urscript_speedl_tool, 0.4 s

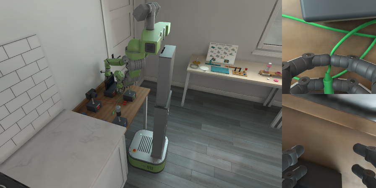R -404 1045 1658, -9 99 -12, 3 12 99, 73, tips 18 -45 147, 18 44 147, -18 44 147, -18 -45 146. L -224 1090 1503, 6 100 7, -45 9 -89, 0, tips 18 8 131, 18 -5 131, -18 -12 128, -18 11 128. Base. Camera 1111, 0 60 80, 100 0 0

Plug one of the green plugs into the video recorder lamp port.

speedl(in_tool([-0.004, 0.000, 0.001, 0.00, 0.00, 0.00]), a=5) # right
rq_move(107) # right
set_thumb([0.000, 0.000, 0.000]) # right
set_index([0.000, 0.000, 0.000]) # right
set_middle([0.000, 0.000, 0.000]) # right
set_ring([0.000, 0.000, 0.000]) # right
speedl(in_tool([-0.002, 0.001, 0.002, 0.00, 0.00, -0.01]), a=5) # left
rq_move(255) # left
set_thumb([0.000, 0.000, 0.000]) # left
set_index([0.000, 0.000, 0.000]) # left
set_middle([0.000, 0.000, 0.000]) # left
set_ring([0.000, 0.000, 0.000]) # left
set_base([0.000, 0.000, 0.000])
